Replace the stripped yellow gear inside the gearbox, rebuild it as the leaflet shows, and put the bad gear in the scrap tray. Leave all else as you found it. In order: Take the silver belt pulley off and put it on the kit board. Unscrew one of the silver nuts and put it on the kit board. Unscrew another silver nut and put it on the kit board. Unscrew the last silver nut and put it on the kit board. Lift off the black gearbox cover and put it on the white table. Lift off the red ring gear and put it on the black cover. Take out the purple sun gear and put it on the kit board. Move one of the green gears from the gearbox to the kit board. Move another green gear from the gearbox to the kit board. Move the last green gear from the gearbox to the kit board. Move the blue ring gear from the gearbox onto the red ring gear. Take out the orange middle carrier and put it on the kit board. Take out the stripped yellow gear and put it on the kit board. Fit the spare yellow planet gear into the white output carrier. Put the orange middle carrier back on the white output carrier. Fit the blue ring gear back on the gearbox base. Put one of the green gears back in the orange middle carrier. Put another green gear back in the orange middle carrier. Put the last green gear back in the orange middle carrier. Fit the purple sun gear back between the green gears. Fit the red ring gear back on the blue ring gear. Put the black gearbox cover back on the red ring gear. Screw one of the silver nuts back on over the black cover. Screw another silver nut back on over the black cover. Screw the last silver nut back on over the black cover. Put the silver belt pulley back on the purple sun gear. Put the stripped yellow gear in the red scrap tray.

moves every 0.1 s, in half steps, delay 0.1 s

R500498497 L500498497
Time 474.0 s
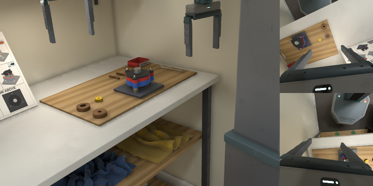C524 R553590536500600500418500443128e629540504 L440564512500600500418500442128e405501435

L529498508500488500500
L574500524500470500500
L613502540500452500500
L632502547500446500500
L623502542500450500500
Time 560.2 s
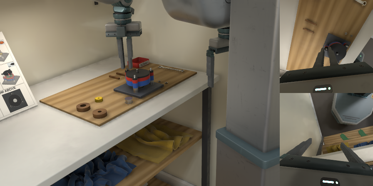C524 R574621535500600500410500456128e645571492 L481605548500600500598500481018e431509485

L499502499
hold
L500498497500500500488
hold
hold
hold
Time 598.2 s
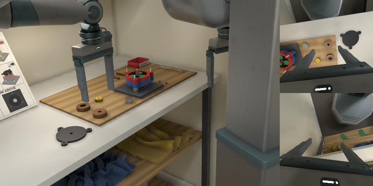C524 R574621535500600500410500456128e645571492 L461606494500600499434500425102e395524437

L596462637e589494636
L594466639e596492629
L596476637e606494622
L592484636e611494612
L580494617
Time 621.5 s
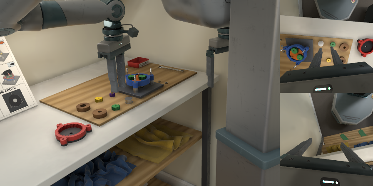C524 R574621535500600500410500456128e645571492 L475608508500600500457500410036e410531456

L547468625500408500500
L546484621500408500500
L537494596501426501500
L523498558503456500500
L507510523504482502500e518502514
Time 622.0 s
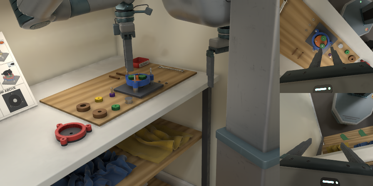C524 R574621535500600500410500456128e645571491 L485600534500600498520498402036e427532472

L499530501
L496538498
L497530497
hold
hold
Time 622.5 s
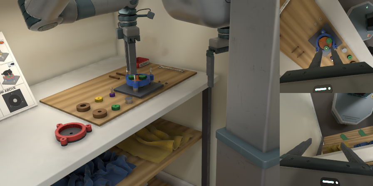C524 R574621535500600500410500456128e645571491 L486605537499600499528500404036e430534474

hold
hold
hold
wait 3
L500498497500534500500
L500500497500568500500
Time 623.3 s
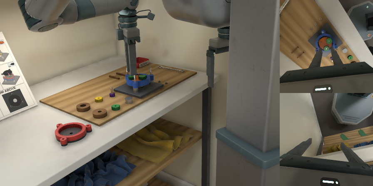C524 R574621535500600500410500456128e645571491 L486606537499600500528500404036e430534473

L499500499500596500500
L499500499500602500500e494470511
L499500499500604500500
L499500499500604500500
L499500496500606500500
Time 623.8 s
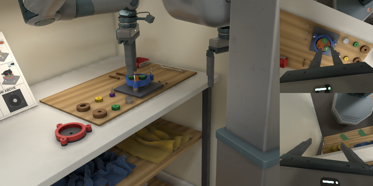C524 R574621535500600500410500456128e645571491 L486606537499600500468500405036e429529475

L497500497500606500500
L499500496499604499500e497474511
L500500497500604500500
L499498499500604500500
L500500497500606500500
